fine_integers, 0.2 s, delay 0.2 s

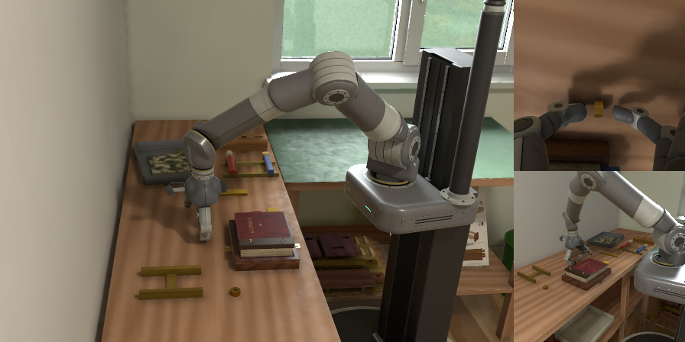R 582 -80 15, -1 -5 -100, -11 -99 5, 34, tips 0 -29 158, 30 125 157, 0 28 160, -30 125 157. Base. Camera 918 1412 913, -28 -86 -42, -95 30 3
58228,-8041,1523,30832,-1731,-69,3387,0,-2948,15754,3034,12505,15664,0,2770,16045,-3034,12451,15694,0,0,0

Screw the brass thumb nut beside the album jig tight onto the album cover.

58253,-8041,1056,30834,-1730,-39,3202,0,-2791,15757,3034,12538,15662,0,2506,15990,-3034,12434,15711,2,1,-2
